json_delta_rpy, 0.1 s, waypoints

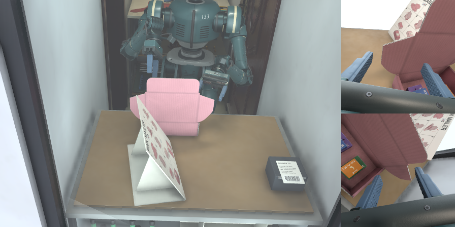R 652 -137 1087, 68 6 -73, 73 -21 65, 62. L 649 105 1000, 91 -26 -34, -27 -96 1, 92. Base. Camera 1918 48 1769, -82 -7 -57, -11 99 4

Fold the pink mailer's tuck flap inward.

{"right": {"position": {"x": 69.6, "y": 22.3, "z": 49.6}, "rotation": {"roll": -9.9, "pitch": -1.3, "yaw": 13.5}}, "left": {"rotation": {"roll": 0.5, "pitch": 0.4, "yaw": 0.5}}, "base": {"forward": 0.1, "left": 0.1, "turn_left": 0.0}}
